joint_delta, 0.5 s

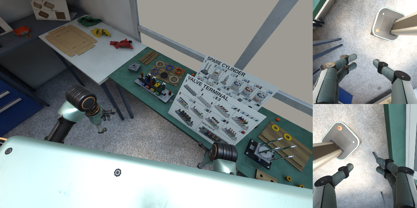R joints -32 -4 124 -4 -91 38, 245 -230 49, 0 -1 -100, 76 -65 1, 53, tips 0 -36 145, 12 35 146, -12 35 146. L joints -15 33 137 35 -114 40, 306 297 197, 0 0 -100, -97 -24 0, 37, tips 0 28 146, 12 -27 147, -12 -27 147. Torso joints 893. Base. Camera 120 10 788, 50 9 -86, 17 -99 0

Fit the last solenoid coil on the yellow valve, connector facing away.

R502493499493499496501t500501500i500500500m500500500 L500508496507506503499t500500500i500500500m500500500 B413406370
